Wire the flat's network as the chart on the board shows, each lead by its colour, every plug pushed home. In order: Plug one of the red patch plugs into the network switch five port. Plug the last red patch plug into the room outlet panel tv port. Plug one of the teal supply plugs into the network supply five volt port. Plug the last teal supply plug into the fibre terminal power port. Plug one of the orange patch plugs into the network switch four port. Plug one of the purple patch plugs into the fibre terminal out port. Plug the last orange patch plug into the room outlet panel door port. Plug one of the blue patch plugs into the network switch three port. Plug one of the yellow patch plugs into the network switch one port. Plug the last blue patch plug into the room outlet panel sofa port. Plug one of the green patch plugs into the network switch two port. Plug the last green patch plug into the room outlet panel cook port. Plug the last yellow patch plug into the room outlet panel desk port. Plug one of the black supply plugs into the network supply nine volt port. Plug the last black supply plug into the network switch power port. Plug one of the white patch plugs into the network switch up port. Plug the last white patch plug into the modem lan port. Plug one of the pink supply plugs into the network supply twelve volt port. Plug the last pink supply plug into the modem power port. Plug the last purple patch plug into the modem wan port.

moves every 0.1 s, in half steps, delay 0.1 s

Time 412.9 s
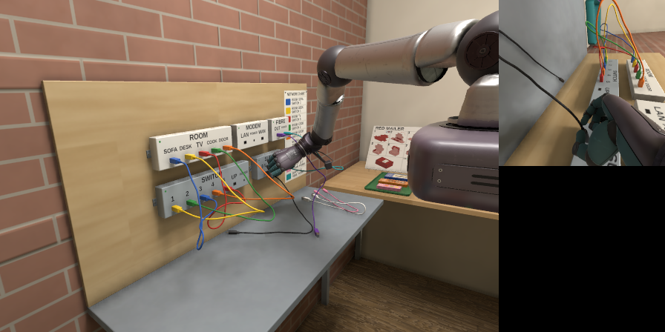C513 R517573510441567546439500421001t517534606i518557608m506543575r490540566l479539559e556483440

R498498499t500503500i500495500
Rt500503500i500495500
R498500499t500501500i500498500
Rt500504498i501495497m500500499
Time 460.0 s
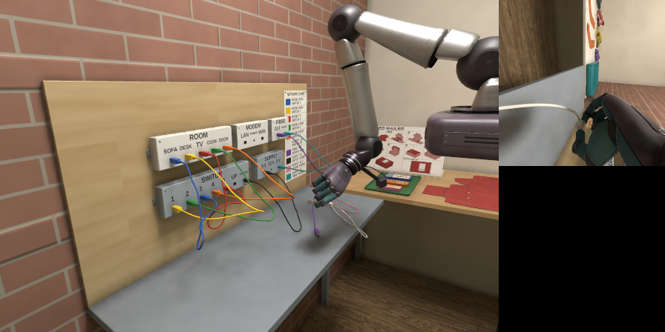C513 R544572450431567528462500407003t519534606i519559609m507545563r490542556l478542551e571449470

R451424561499538502500
R420446570501534503500
R394470573501530503500
R378490568503526504500
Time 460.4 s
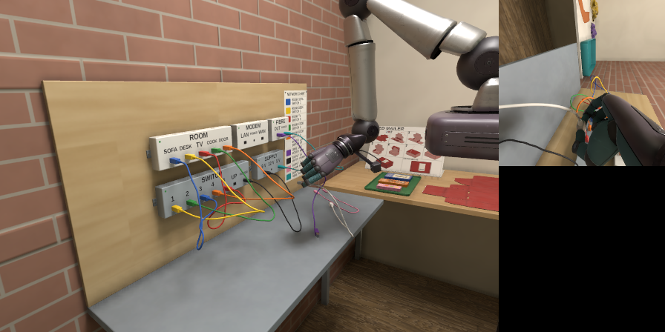C513 R534563460438567541445500416003t518534606i519559609m507545563r490543556l478542551e576438466

R373500561505520504500
R376506549505516507500
R382510541506512510500
R390514534506510510500
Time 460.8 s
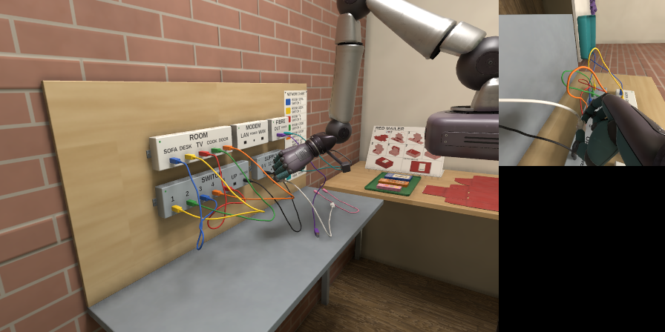C513 R514563469440564548437500422003t518534606i519559609m507545563r490543556l478542551e572441464

R400516527507508508500
R413520524505506507500
R425524522
R439526521503502504500
